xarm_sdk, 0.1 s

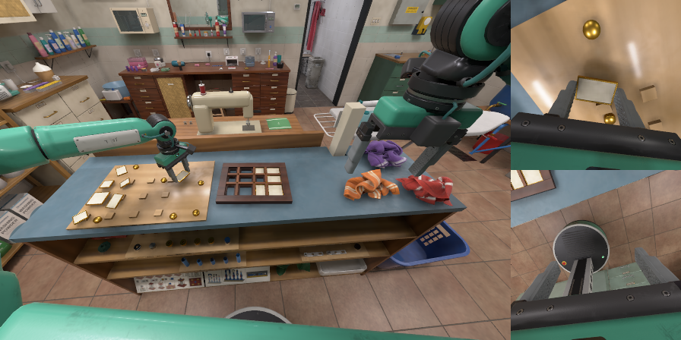R 385 -218 315, 0 0 -100, 0 -100 0, 110. L 600 334 46, 0 0 -100, -91 40 0, 56. Base. Camera 137 6 529, 72 5 -69, 6 -100 0
right.set_servo_cartesian([384.9, -217.9, 314.7, 179.9, 0.1, 0.0])
right.set_gripper_position(850)
left.set_servo_cartesian([600.5, 333.6, 46.4, -179.8, -0.1, -113.9])
left.set_gripper_position(429)
base.move(0.0, 0.0, 0.0)

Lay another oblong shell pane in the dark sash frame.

right.set_servo_cartesian([384.8, -217.7, 314.9, 180.0, 0.1, 0.0])
left.set_servo_cartesian([596.2, 316.3, 54.3, -179.9, -0.2, -111.6])
left.set_gripper_position(401)
base.move(0.0, 0.1, 0.0)
